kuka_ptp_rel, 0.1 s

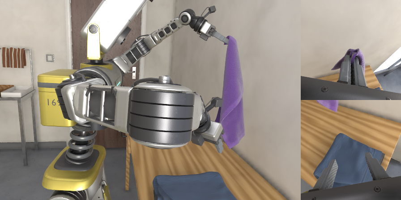R joints 105 54 -110 131 -115 43 -139, 421 -80 1056, 45 50 -74, 75 -67 0, 60. L joints 135 61 -98 94 94 -61 22, 548 280 1391, 85 -25 -47, -29 -96 0, 4. Torso joints 474. Base. Camera 218 -752 1363, 1 97 -24, 100 1 5

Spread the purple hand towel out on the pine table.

R: PTP_REL {A1 -0.01, A2 0.03, A3 -0.01, A4 -0.02, A5 0.02, A6 -0.03, A7 -0.05}
L: GRIP(1.1)
SET_base({forward 0.0, left 0.0, turn_left 2.53})
